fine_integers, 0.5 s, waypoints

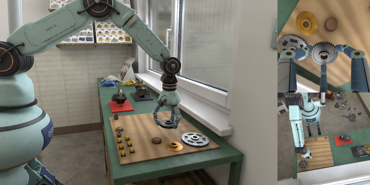R 567 -85 73, 0 0 -100, -25 97 0, 68, tips 0 -41 146, 37 21 146, -37 21 146. Base. Camera 257 -753 403, 25 93 -26, 97 -26 -2
56731,-8478,7286,-4005,31119,44,6849,0,-4139,14603,3714,2121,14626,-3700,2106,14600,0,0,0

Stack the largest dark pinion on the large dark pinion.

53510,1939,14907,-2453,31252,18,5358,0,-2747,14296,1756,971,14113,-1900,1119,14100,-4,18,1
